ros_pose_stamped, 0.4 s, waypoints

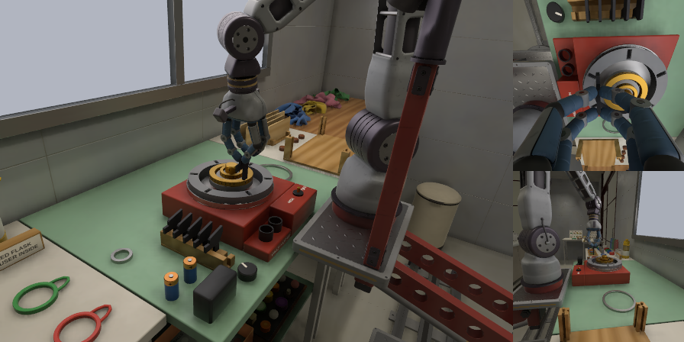R 547 192 196, -1 -16 -99, 100 0 -1, 0, tips 18 -8 146, 18 8 146, -18 8 146, -18 -8 146. Base. Camera 182 788 486, 44 -79 -43, -85 -52 6
pose: {position: {x: 0.5467, y: 0.1920, z: 0.1961}, orientation: {x: 0.704, y: 0.706, z: -0.062, w: 0.054}}
gripper: {position: 0.0002}
thumb: {thumb_x: 0.0185, thumb_y: -0.0081, thumb_z: 0.1456}
index: {index_x: 0.0184, index_y: 0.0081, index_z: 0.1458}
middle: {middle_x: -0.0184, middle_y: 0.0084, middle_z: 0.1460}
ring: {ring_x: -0.0184, ring_y: -0.0078, ring_z: 0.1461}
base: {forward: 0.0000, left: 0.0000, turn_left: 0.000}

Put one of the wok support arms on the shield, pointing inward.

pose: {position: {x: 0.5952, y: 0.0623, z: 0.1993}, orientation: {x: 0.704, y: 0.705, z: -0.064, w: 0.058}}
gripper: {position: 0.0003}
thumb: {thumb_x: 0.0186, thumb_y: 0.0073, thumb_z: 0.1376}
index: {index_x: 0.0184, index_y: -0.0139, index_z: 0.1339}
middle: {middle_x: -0.0184, middle_y: -0.0154, middle_z: 0.1331}
ring: {ring_x: -0.0184, ring_y: 0.0149, ring_z: 0.1333}
base: {forward: 0.0000, left: 0.0002, turn_left: 0.000}
